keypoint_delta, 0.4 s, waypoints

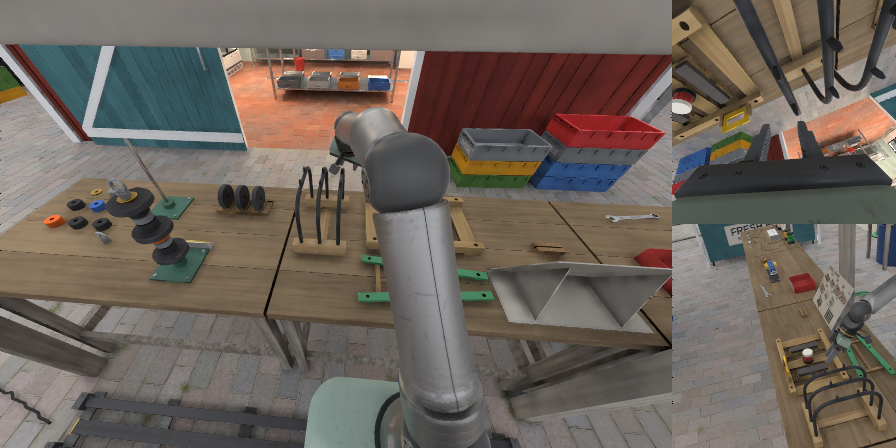R 44 433 711, 5 82 58, -91 -20 35, 38. Base. Camera 1555, 0 72 70, 100 0 0

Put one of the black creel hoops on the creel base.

R479490493504495508497508489 B500500500
